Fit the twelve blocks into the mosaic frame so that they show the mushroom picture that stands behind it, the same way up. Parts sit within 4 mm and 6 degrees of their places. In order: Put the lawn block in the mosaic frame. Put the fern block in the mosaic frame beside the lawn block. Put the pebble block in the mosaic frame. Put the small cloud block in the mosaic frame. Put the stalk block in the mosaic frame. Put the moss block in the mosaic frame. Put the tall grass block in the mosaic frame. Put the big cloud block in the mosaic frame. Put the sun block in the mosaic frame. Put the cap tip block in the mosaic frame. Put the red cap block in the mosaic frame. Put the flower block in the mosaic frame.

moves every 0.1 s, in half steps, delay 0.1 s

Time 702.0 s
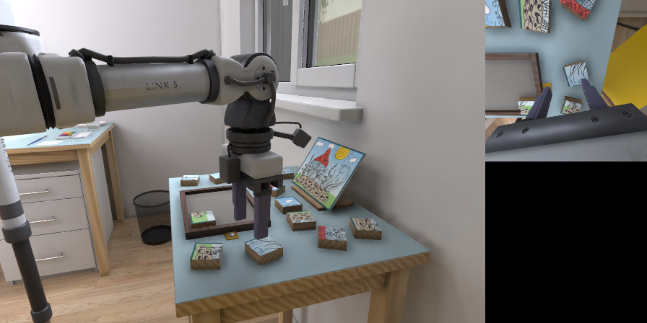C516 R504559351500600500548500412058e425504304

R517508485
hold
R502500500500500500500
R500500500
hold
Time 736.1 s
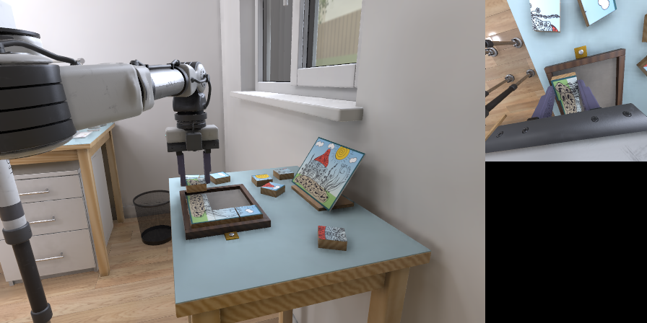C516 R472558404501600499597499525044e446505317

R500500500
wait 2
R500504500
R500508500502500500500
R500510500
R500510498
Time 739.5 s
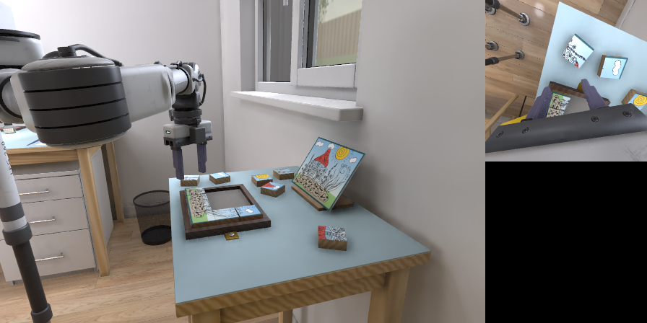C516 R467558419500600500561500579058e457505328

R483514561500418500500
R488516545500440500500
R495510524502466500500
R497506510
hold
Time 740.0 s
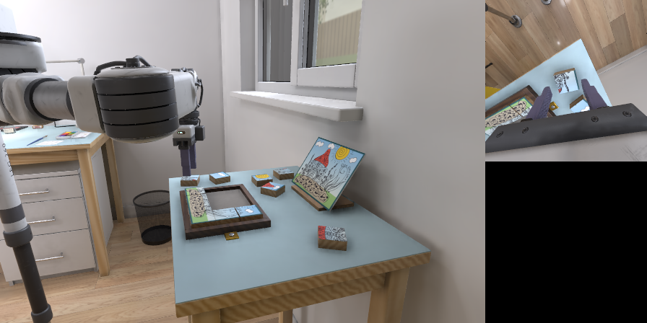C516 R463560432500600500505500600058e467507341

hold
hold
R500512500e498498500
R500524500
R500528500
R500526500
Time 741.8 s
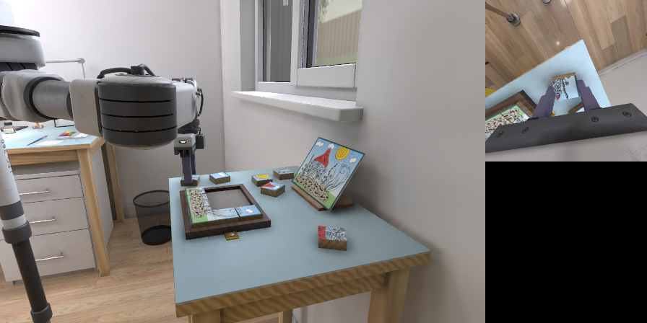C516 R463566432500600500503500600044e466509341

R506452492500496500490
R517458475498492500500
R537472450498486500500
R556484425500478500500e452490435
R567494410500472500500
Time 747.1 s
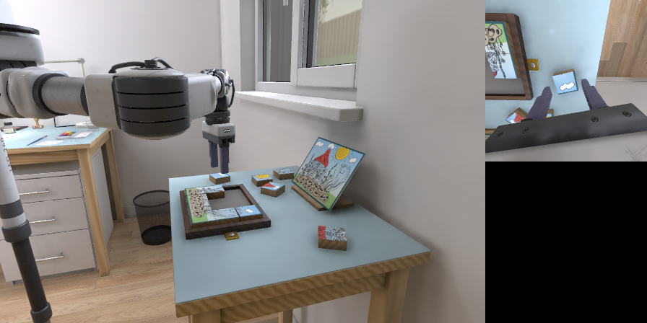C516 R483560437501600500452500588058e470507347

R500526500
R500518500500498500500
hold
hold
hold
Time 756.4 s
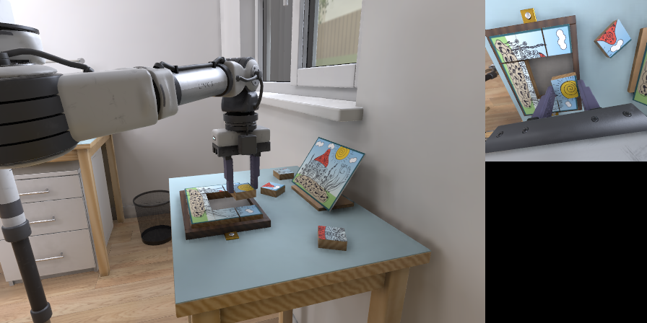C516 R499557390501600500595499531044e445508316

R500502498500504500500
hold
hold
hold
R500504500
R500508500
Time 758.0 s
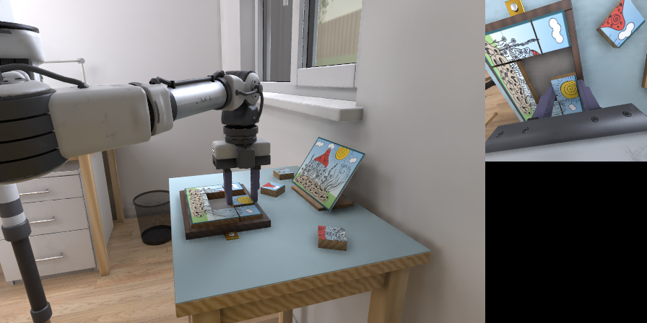C516 R499563388500600500597500525044e444511316

R502504498
hold
hold
hold
R500500500500500500514
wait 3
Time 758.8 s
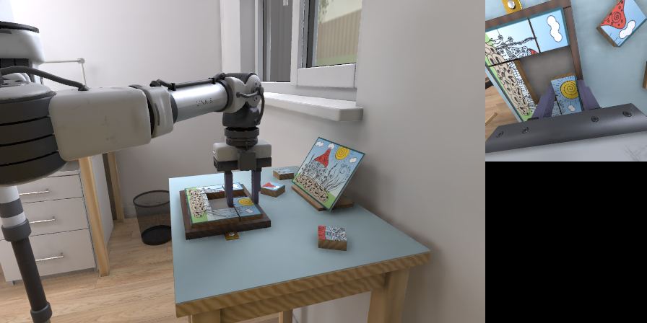C516 R500564387500600500597500525044e443511316

hold
hold
R500494500
R500478500
R504466506500506500500
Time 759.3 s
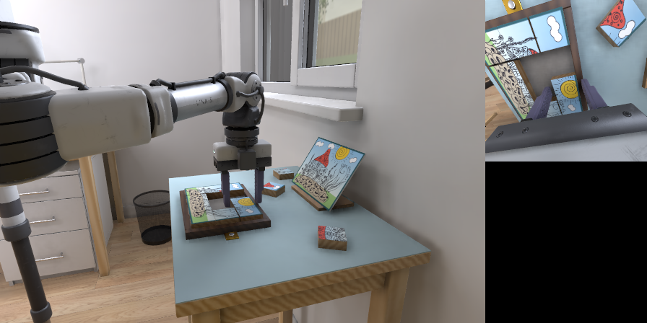C516 R500564387500600500597500525058e443511316

R515468521500520500500e523478515
R532480542500540500500
R552490569500566500500
R565496587500586500500
R567506592500592500500e577498584
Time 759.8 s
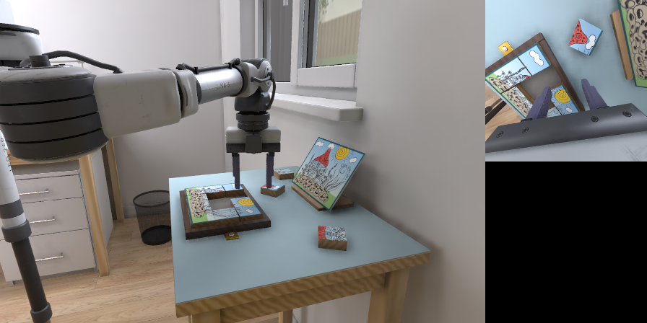C516 R505557395500600500600500499058e451508322

R560514581500584500500e564498579
R543516560500562498500
R526514537500538498500
R513506515
hold
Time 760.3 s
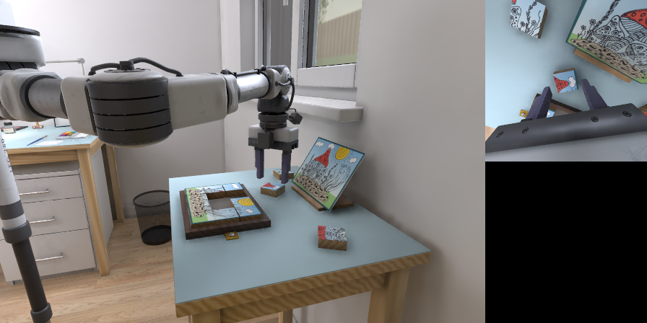C516 R518560413501600500581499442058e465508339

R500502500500500500500
hold
hold
R500510498
R500522498
R500526500
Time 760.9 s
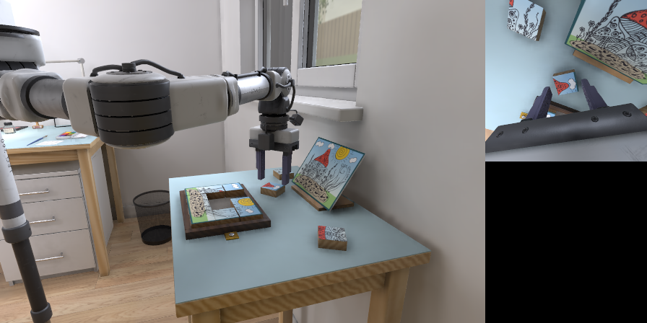C516 R518561413501600500580499440058e465509339

R500522502
R500514500
hold
hold
hold
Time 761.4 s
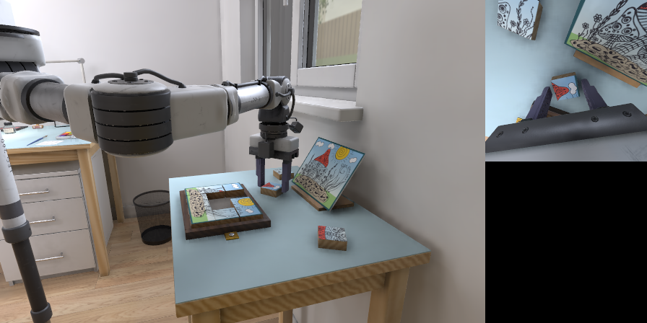C516 R518565413501600500580499440058e465511339

R500500500500500500478
hold
hold
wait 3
R500490500
R500468500
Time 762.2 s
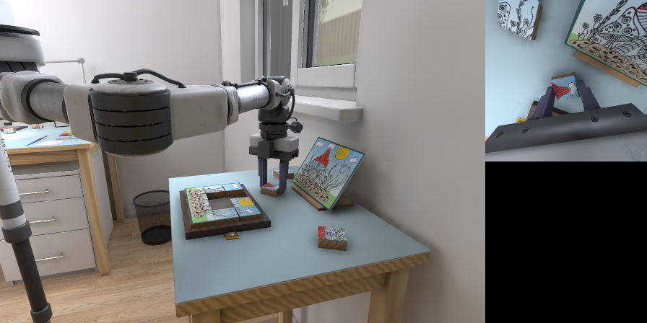C516 R518565413501600500580499440044e465511339

R496452496500494500490e498474494
R483456489500480500500e491474484
R465468476500460500500e478482467
R442484461500432500500e461494446
R427492452500414500500e450498437
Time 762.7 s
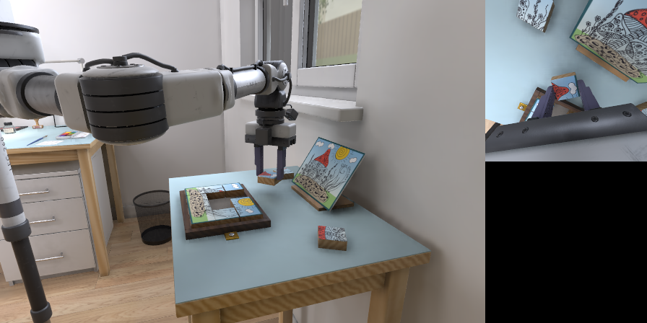C516 R515557411501600500588499452044e463507336

R421502450500408502500e444504435
R429508456500418502500e449508447
R448514467500440502500e462510464
R469514480500462500500
hold
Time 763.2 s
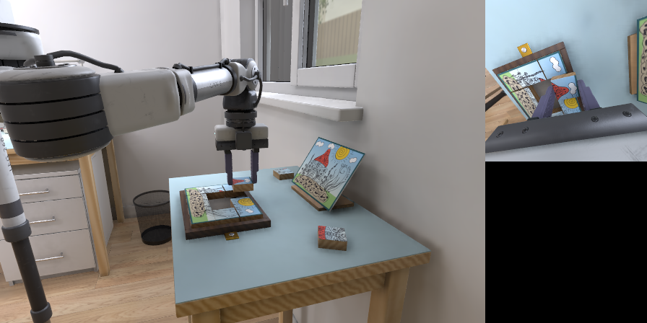C516 R498557400501600500598499518044e451508322

hold
R500498500
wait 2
R500504500
R500508500498500500500
R500510500
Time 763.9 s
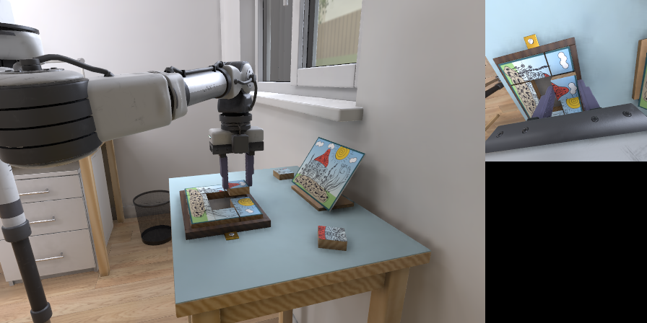C516 R497558399501600500597499525044e450508321

R500510500
R498510498
R496510498
R496508498
R496510500
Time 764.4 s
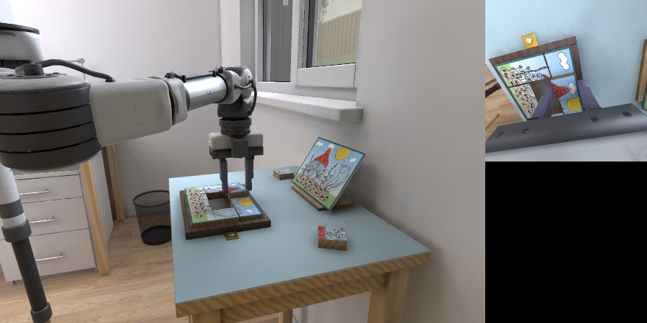C516 R496561398501600499597499525044e450510321

R500510500
R502510502
R504508502
R504508502
R502506500
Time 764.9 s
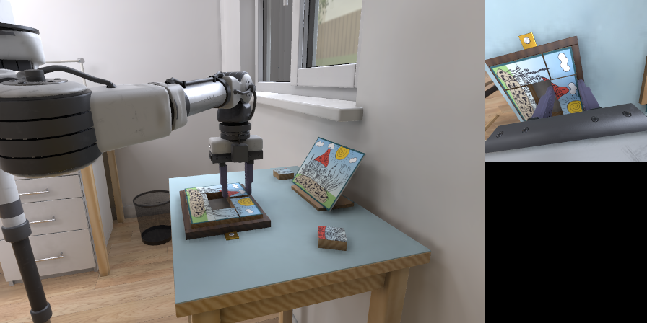C516 R496563399501600499597499525044e450511321

hold
hold
R500500500500500500514
hold
hold
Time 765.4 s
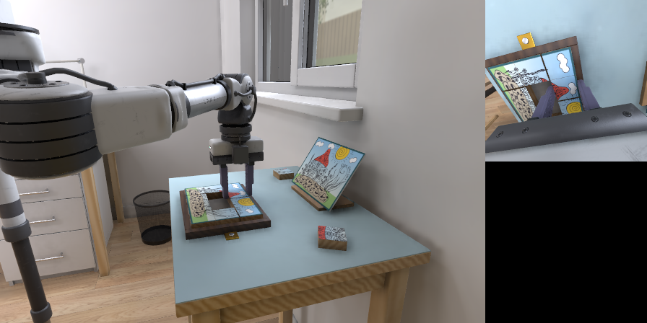C516 R496564399501600500597499525044e450511321

hold
R502496500
R502482500
R504468496500498500500
R515466483500488500500
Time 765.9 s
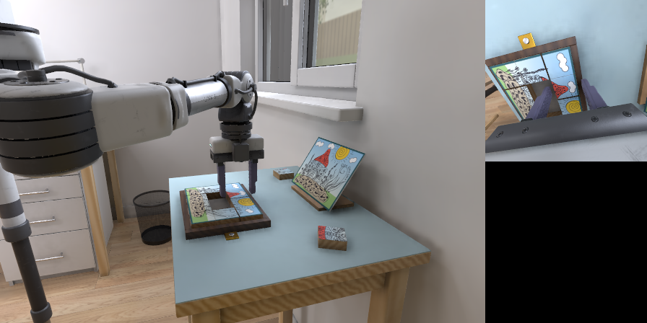C516 R497562399501600499597499525058e450511321

R532476464500474500500e491480490
R557486441500456500500e487482487
R576492422500442500500e492488492
R585496411500434500500e494494494
R587498407500432500500e498492498
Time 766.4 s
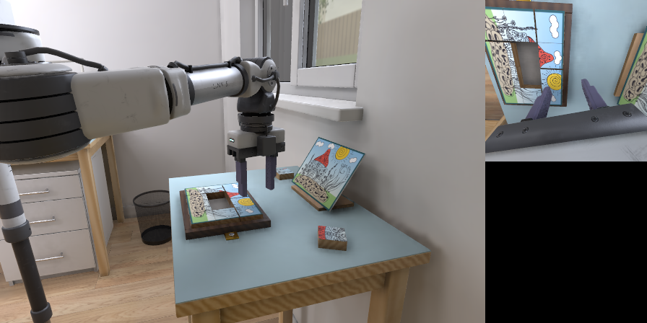C516 R509557386501600500583500555058e448507319

R587502407500432500500e502494502
R587502409500434500500e511494509
R585510411500436500500e517494515
R578514420500440498500
R559516439498454498500
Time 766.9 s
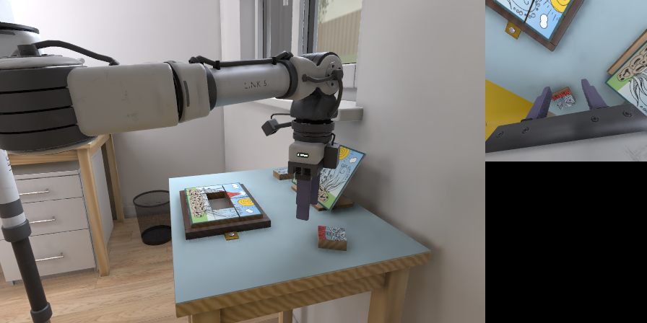C516 R531558363500600500541500591058e450505321

R538514462498470498500
R517510483
R506504496500496498500
hold
R500500500
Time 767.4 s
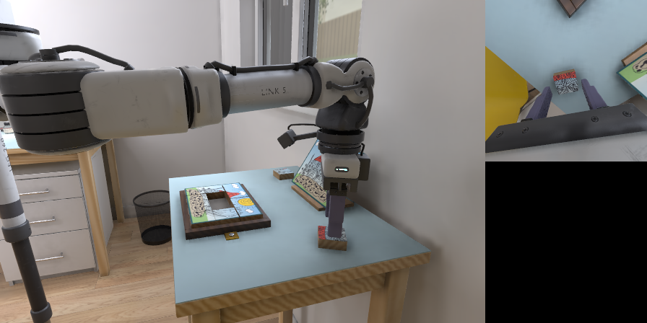C516 R538560356501600500523500597058e453506323

hold
R500508500
R500516502
R500522502
R500522500
R500516500
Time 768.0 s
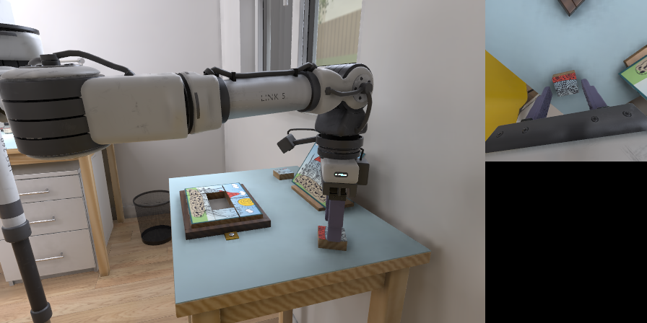C516 R538562357501600500523500597058e453508323

hold
hold
hold
R500500500500500500478
hold
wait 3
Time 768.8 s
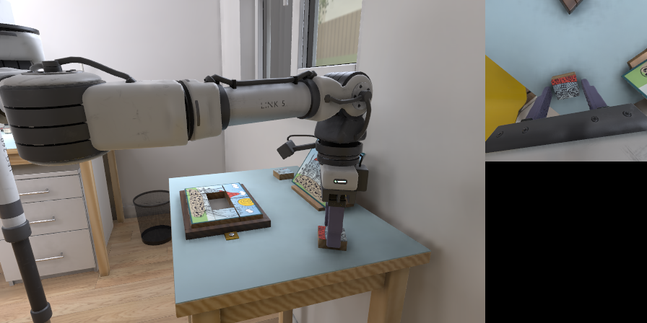C516 R538564357501600500523500597054e453509323

hold
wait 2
R500494500
R500472500
R498454502500504500500
R486452509500520500500e494472492
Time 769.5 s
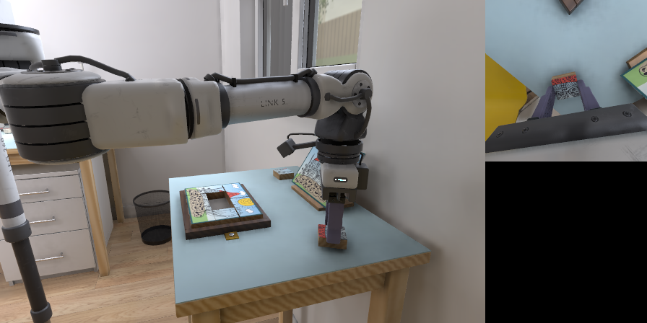C516 R538563357501600500523500597044e453508323

R471466522500542502500e485478487
R450480537500574502500e477490479
R433488552500600500500e473502475
R423494558500612500500e469508474
R421496558500616502500e475504479
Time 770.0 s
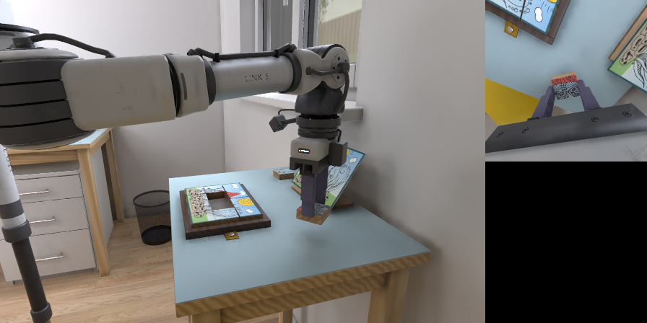C516 R529555363502600499564500577044e449504320

R421498558502616502500e481504485
R421502560502616502500e481508487
R423498560502616500500e485508489
R423498560500616500500e490506493
R421504558500616502500e494512496
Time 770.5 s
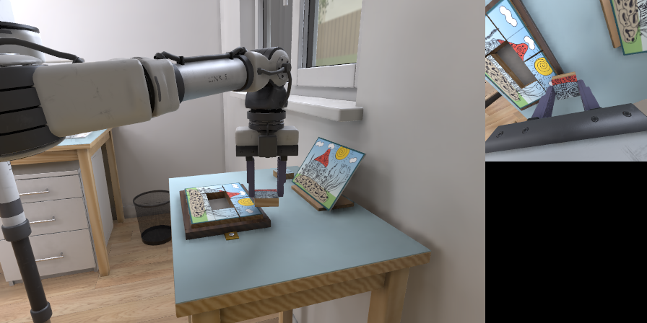C516 R509554378501600500599499488044e443505315

R425500558502616502500e498506500
R425508556502612500500e500508502
R433514552500602500500e502508500
R448514541500578502500e506504504
R467512526502552502500e504506504
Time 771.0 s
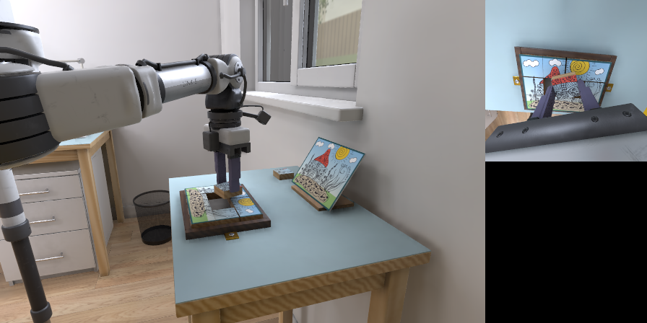C516 R490556392501600500547499412044e442507315

R485506513e502506504
R494504504500508500500
hold
hold
hold
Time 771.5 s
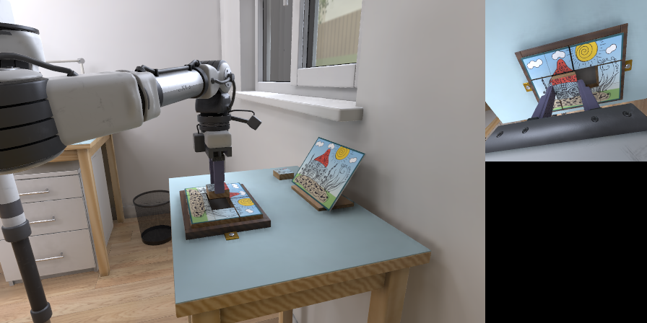C516 R485558395500600500525500403044e443508315

hold
R500504498
R500508498
R500512500
R500510502
R500510502
R500510502
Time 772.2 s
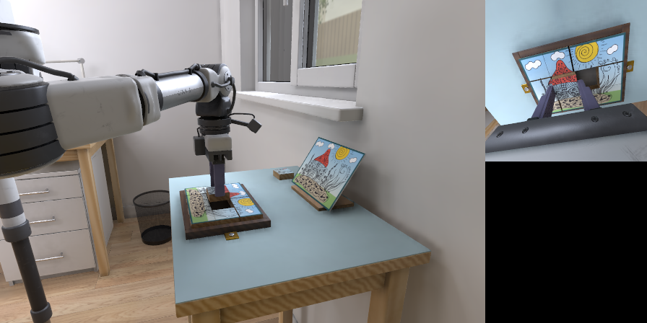C516 R486559395501600500525500403044e443509315

R500510504
R498508504
R498506504
R500504502
hold
